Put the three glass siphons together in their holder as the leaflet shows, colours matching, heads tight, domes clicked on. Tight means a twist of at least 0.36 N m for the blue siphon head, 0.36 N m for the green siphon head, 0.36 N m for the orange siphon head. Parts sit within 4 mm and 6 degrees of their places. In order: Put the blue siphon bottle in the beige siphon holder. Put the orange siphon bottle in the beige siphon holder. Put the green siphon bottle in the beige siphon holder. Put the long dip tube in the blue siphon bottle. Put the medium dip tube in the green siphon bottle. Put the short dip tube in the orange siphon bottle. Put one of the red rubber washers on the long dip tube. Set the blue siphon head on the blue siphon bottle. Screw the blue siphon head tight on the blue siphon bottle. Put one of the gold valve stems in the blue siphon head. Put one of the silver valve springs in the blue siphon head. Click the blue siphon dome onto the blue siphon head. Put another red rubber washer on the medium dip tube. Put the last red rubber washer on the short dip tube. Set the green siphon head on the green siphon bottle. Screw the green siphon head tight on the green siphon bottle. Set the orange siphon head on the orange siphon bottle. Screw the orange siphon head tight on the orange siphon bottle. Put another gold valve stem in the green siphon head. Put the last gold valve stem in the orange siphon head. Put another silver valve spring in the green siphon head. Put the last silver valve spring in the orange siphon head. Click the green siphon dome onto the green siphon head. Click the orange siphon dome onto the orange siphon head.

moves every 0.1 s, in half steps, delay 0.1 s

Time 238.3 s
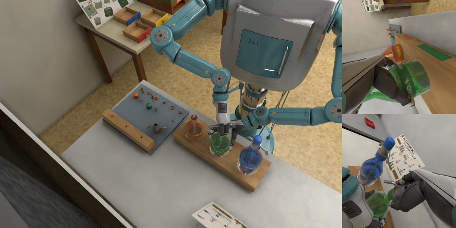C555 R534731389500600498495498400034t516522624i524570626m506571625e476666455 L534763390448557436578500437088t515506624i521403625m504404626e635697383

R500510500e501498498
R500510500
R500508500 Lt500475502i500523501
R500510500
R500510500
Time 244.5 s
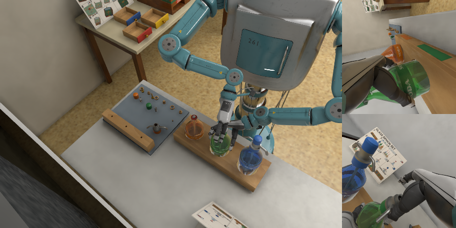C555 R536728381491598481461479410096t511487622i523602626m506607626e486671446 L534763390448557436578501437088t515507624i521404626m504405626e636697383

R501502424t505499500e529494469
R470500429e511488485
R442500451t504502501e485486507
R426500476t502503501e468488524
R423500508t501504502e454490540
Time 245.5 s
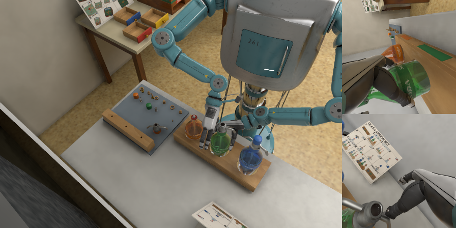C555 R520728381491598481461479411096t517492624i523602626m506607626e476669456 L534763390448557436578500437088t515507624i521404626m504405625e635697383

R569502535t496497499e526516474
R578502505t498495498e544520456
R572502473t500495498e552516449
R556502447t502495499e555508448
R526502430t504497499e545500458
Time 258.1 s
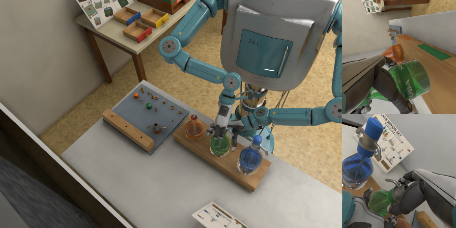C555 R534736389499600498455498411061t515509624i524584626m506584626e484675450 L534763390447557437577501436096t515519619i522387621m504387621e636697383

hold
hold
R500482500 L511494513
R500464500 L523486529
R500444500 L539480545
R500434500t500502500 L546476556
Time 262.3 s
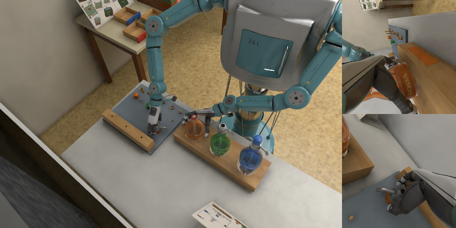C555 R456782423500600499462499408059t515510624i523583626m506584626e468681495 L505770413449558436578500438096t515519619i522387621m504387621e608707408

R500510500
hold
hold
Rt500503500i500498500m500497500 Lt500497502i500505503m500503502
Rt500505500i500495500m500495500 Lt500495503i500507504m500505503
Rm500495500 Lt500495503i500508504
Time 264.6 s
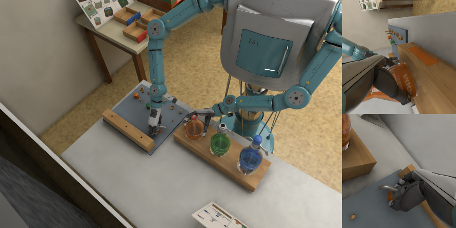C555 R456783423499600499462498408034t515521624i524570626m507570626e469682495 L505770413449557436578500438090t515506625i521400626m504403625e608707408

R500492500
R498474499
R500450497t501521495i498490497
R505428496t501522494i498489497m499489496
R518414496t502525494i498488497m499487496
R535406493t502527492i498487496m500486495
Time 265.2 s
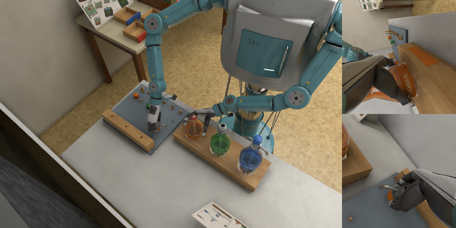C555 R457769423499600498462498408034t516521624i524570625m506570626e464673499 L505770413449558436578500438090t515506625i522399626m504403625e608707408

R553406489
R564410487501502498500e488458513
R572416483
R577422482
R583428481
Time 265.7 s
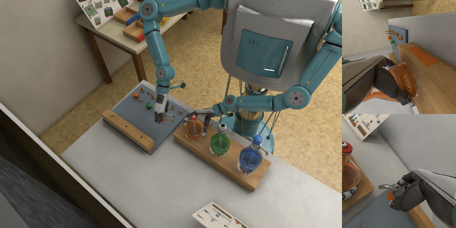C555 R472748420499600499461498408034t516521624i524570625m507570626e461663503 L505770413449558436578500438090t515506625i522399626m504403625e608707408

R586432480500500500500
R588436477
R591440477e500502448
R585448478e502504442
R576456481e505504442
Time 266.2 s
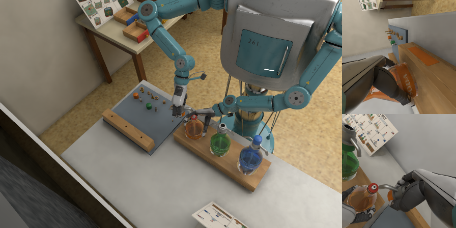C555 R495731415499600498461498408034t516521624i524570625m507570626e462664493 L505770413449558436578500438090t515506625i522399626m504403625e608707408

R555472485e506506455
R531490491e504504471
R512502497
hold
hold
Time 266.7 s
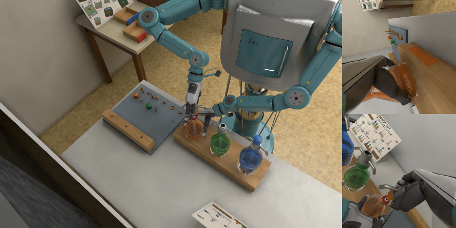C555 R505727412499600499461498408034t516521624i524570625m507570626e463665486 L505770413449558436578500438090t515506625i522399626m504403625e608707408

R500500500
hold
R501502498
R501512498
R501526498
R503536500
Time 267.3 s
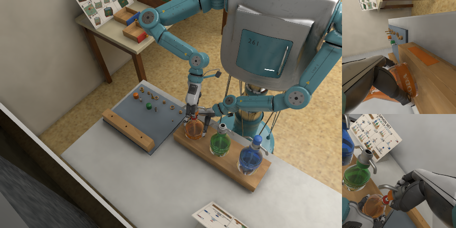C555 R505731412499600499461499408034t516521624i524570625m507570626e463666486 L505770413449558436578500438090t515506625i522399626m504403625e608707408

R503538500
R500534500
R500526500
R500514500
R500504500
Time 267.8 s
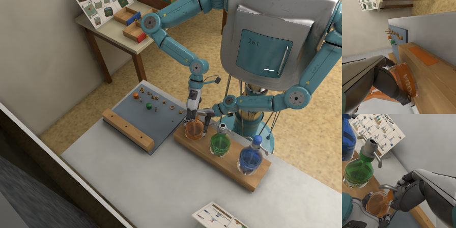C555 R505738412499600499461499408034t516521624i524570625m507570626e464670486 L505770413449558436578500438090t515506625i522399626m504403625e608707408

R500500500
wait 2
R500502500 Lt499476503i499516503m501513500
R498506499
R498508499
R500510500
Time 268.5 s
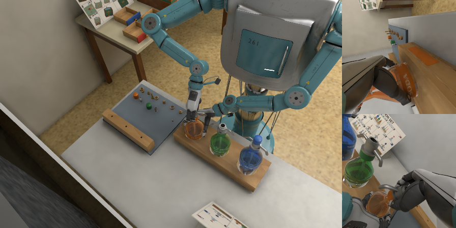C555 R505739412499600499461498408034t516521624i524570625m507570626e465671486 L505770413449558436578500438090t515507625i521400626m504403625e608707408

R501510498
R501510498
R500510500
R500510500
R500508500
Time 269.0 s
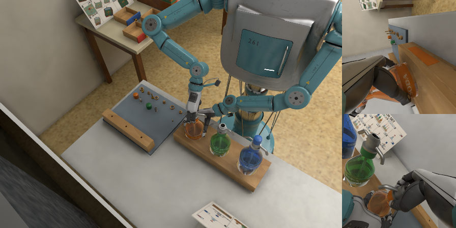C555 R505742412499600498461498408034t516521624i524569625m507569625e465672486 L505770413449557436578500438090t515507625i521399626m504403626e608707408

hold
R500498500
hold
hold
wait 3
R500500500500516500500
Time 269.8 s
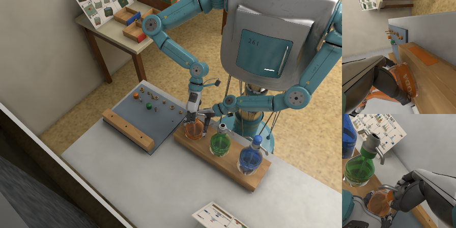C555 R505741412499600499461499408034t516521624i524569625m507569625e465672486 L505770413449557436578500438090t515507625i521400626m504403626e609707408

R498500499500530500500
R498500499500538500500
R500500500500540500500
R500500500500540500500
R500500500500538500500
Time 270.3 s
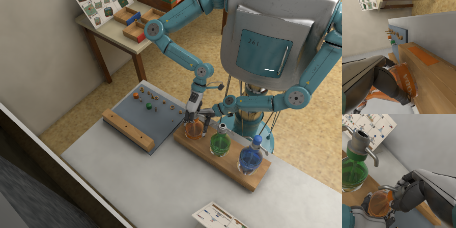C555 R505742412499600499436499423034t515521624i524569625m507570625e469678480 L505770413449557436578500438090t515507625i521400626m504403626e609707408

R500500500500538500500e518518471
R500500500499540502500
R500500500499540502500
R500502500500536500500t502521495i499491498m499490497
R500502500500522500500t500507499i500497500m500496499
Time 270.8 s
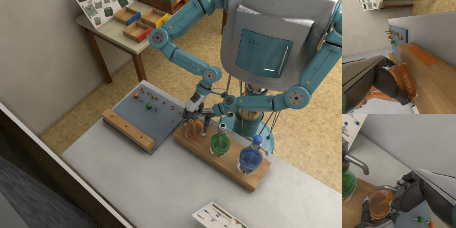C555 R505742412499600499412498452034t515521624i524569625m506570625e474683474 L505770413449557436578500438090t515507625i521400626m504403626e608707408

Rt500499500i500501500m500501500
Rt500499500
Rt500498500i499502500m500502500
Rt500498500i500502500m500502500
Rt501495500i500506500m500507500
Rt501491500i500512500m500511500
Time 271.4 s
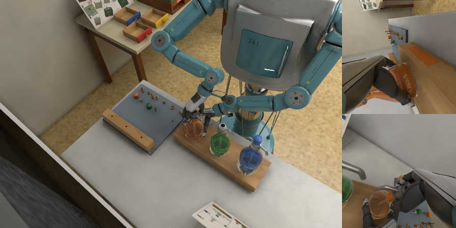C555 R505742412499600499411498455042t514517624i524573625m507574626e475684473 L505770413449557436578500438090t515507625i521400626m504403626e609707408

Rt501487500i500515500m500515500
Rt500485500i500517500m500516500
Rt500484500i500514500m500517499
Rt500486499i500517499m500517499
Rt500488499i500513499m500513500
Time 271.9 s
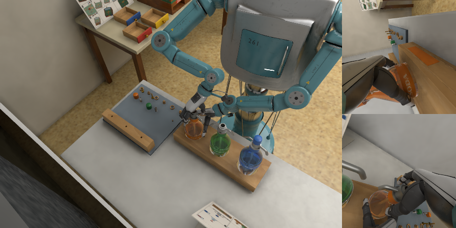C555 R505742412499600499411498455084t515497625i524595626m507596625e475684473 L505770413449557436578500438090t515507625i521400626m504403626e609707408

hold
Rm500503500
Lt501476503i499515503m500513500
hold
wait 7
R504488474496490509500
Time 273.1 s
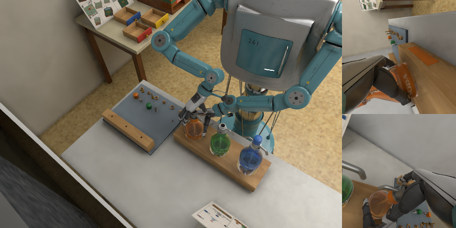C555 R505742412499600499411498455096t515488623i524604625m507607625e475684473 L505770413449557436578500438091t515507625i521399626m504403626e608707408

R504476446492480519500e509486460
R490468429488476523500e504476461
R467468427488478521500e496472475
R445478443491488513500e485474497
R431490465
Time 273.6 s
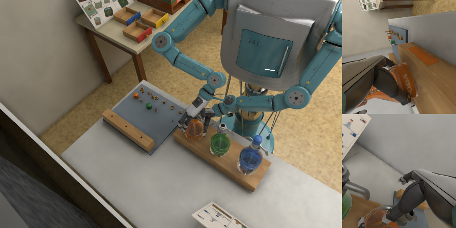C555 R500735397484598489421481442096t515486622i524604625m507607625e475679466 L505770413449557436578500438091t515507625i521399626m504403626e608707408

R425498498
R428502527
R447502553t499503501
R471502571t498504501e472482566
R505502575500498500500
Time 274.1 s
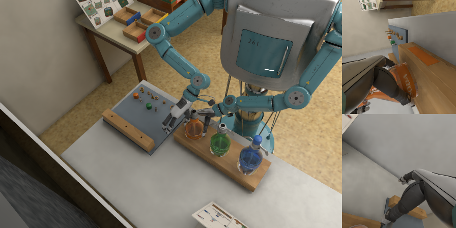C555 R484735404483598488421479443096t517489623i524604625m507607625e467674480 L505770413449558436578500438091t515507625i521399626m504403626e608707408

R532500568t497501500
R558502547t496499499
R574502521t497497499
R575502488t498495498e528530444
R565502461e534526429
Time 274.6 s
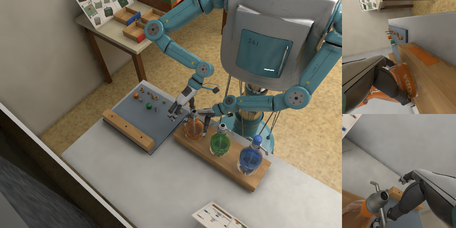C555 R498735413483598487421479442096t512491623i524604625m507607625e470679479 L505770413449557436578500437091t515507625i521399626m504403626e609707408

R543502437t502495498e533516430
R517500426t503497499e528506441
R483500428t504499500e514494463 Lt500477503i500516503
R456500438t504503501e499486484
R435500463t505505502e485480511
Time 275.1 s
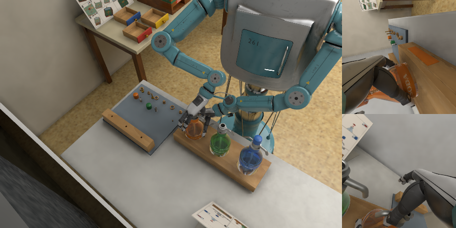C555 R499736396483598488421480442096t514486621i524604625m507607625e475680467 L505770413449557436578500438090t515507625i521400626m504403626e608707408

R424500492t504506502e475478531
R428498524e468478551
R442500549e469482564
R471502568e475486566
R498502575t497502500
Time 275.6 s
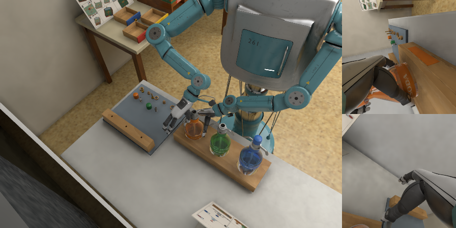C555 R484736401483598488421479442096t519491623i524604625m507607625e468675479 L505770413449558436578500438090t515507625i522400626m504403626e608707408

R530502568t496501500
R554502551
R571504524t496498499
R578504495e527532448
R569502463e533526430
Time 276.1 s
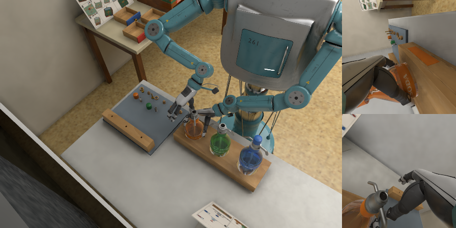C555 R497736413483598487421479442095t513496624i524604625m507607625e470680480 L505770413449557436578500438090t515507625i522400626m504403626e609707408

R549500439e534520429
R518500427t503498500e528508441
R488500425e516496457
R457498437t505500501e500486483
R437500457e486480505
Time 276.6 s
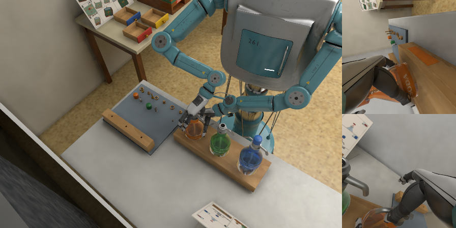C555 R500737397483598488421480442096t514490623i524604625m507607625e475681467 L505770413449557436578500438090t515507625i522400626m504403626e608707408

R427500489t503502501e474478528
R426502521e468478548
R440500548t500503500
R462500566t498503500
R496502574
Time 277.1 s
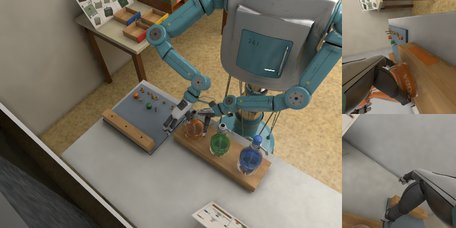C555 R484736401483598488421479442096t520492623i524604625m507607625e468676479 L505770413449558436578500438090t515507625i522400626m504403626e609707408

R526502570t496500500
R553502553t496499500
R569502530t496498500e514522481
R574504499t497498499e524526453
R568502475
